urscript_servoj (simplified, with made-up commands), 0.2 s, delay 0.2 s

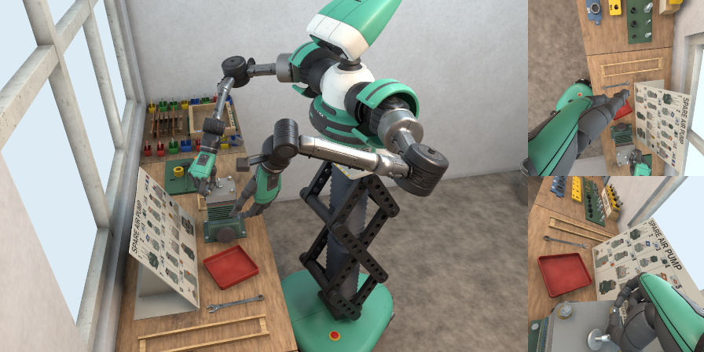R joints 83 46 -96 106 65 -45 27, 488 -63 192, 0 1 -100, 75 66 0, 2, tips 18 35 107, 18 59 110, 6 45 63, -10 42 56, -22 42 51. L joints 95 71 -71 90 -69 91 -49, 501 301 451, 32 -85 -41, 8 -41 91, 10, tips 69 -88 87, 29 -109 120, 5 -116 127, -18 -110 121, -41 -93 104. Torso joints 382. Base. Camera 769 1110 1057, -32 -77 -56, -91 40 -4
right: servoj([1.4438, 0.8036, -1.6819, 1.8428, 1.1328, -0.7903, 0.4780])
right: rq_move(249)
right: set_thumb([0.018, 0.035, 0.107])
right: set_index([0.018, 0.059, 0.110])
right: set_middle([0.006, 0.045, 0.063])
right: set_ring([-0.010, 0.042, 0.056])
right: set_little([-0.022, 0.042, 0.051])
left: servoj([1.6497, 1.2444, -1.2452, 1.5640, -1.2041, 1.5854, -0.8567])
left: rq_move(228)
left: set_thumb([0.069, -0.088, 0.087])
left: set_index([0.029, -0.109, 0.120])
left: set_middle([0.005, -0.116, 0.127])
left: set_ring([-0.018, -0.110, 0.121])
left: set_little([-0.041, -0.093, 0.104])
set_torso([0.382])
set_base([0.000, 0.000, 0.0000])

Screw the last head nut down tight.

right: servoj([1.4211, 0.7324, -1.6201, 1.5877, 1.8145, -0.8611, -0.6401])
right: rq_move(225)
right: set_thumb([0.018, 0.027, 0.108])
right: set_index([0.018, 0.066, 0.108])
right: set_middle([0.006, 0.044, 0.067])
right: set_ring([-0.010, 0.041, 0.058])
right: set_little([-0.022, 0.041, 0.052])
left: servoj([1.6531, 1.2434, -1.2437, 1.5618, -1.2035, 1.5900, -0.8558])
left: rq_move(229)
left: set_thumb([0.068, -0.087, 0.087])
left: set_index([0.029, -0.110, 0.120])
left: set_middle([0.005, -0.117, 0.127])
left: set_little([-0.041, -0.093, 0.105])
set_torso([0.379])
set_base([0.000, 0.000, -0.0001])
